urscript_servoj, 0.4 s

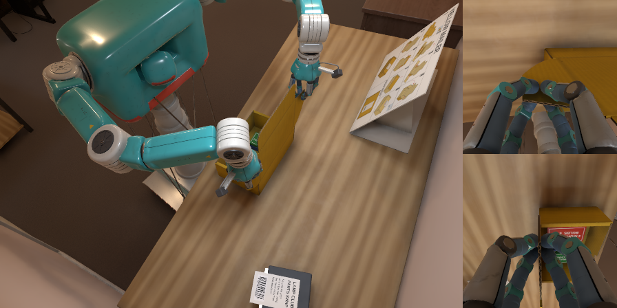R joints 88 32 -56 56 88 -99 -102, 589 -139 196, -3 14 -99, -80 59 11, 6, tips 0 -10 124, 10 0 124, 0 9 125, -10 0 124. L joints 86 49 -65 83 -83 91 17, 537 183 195, 2 -14 -99, 82 -56 9, 8, tips 0 10 123, 11 0 124, 0 -11 123, -11 0 124. Torso joints 390. Base. Camera 890 -416 939, -43 34 -83, 75 66 -12
servoj([1.5303, 0.5523, -0.9853, 0.9691, 1.5363, -1.7222, -1.7744]) # right
rq_move(243) # right
set_thumb([0.000, -0.010, 0.124]) # right
set_index([0.010, 0.000, 0.124]) # right
set_middle([0.000, 0.009, 0.125]) # right
set_ring([-0.010, 0.000, 0.124]) # right
servoj([1.5038, 0.8622, -1.1327, 1.4419, -1.4502, 1.5820, 0.2953]) # left
rq_move(238) # left
set_thumb([0.000, 0.010, 0.123]) # left
set_index([0.011, 0.000, 0.124]) # left
set_middle([0.000, -0.011, 0.123]) # left
set_ring([-0.011, 0.000, 0.124]) # left
set_torso([0.390])
set_base([0.000, 0.000, 0.0000])

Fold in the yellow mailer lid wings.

servoj([1.4912, 0.6265, -0.9835, 1.1465, 1.5537, -1.7000, -1.2975]) # right
rq_move(255) # right
set_thumb([0.000, 0.013, 0.107]) # right
set_index([-0.021, 0.000, 0.098]) # right
set_middle([0.000, -0.023, 0.097]) # right
set_ring([0.022, 0.000, 0.099]) # right
servoj([1.5067, 0.8720, -1.1398, 1.4987, -1.4497, 1.5588, 0.6720]) # left
rq_move(255) # left
set_thumb([0.000, -0.003, 0.116]) # left
set_index([-0.010, 0.000, 0.111]) # left
set_middle([0.000, 0.007, 0.112]) # left
set_ring([0.009, 0.000, 0.112]) # left
set_base([0.000, 0.000, -0.0003])
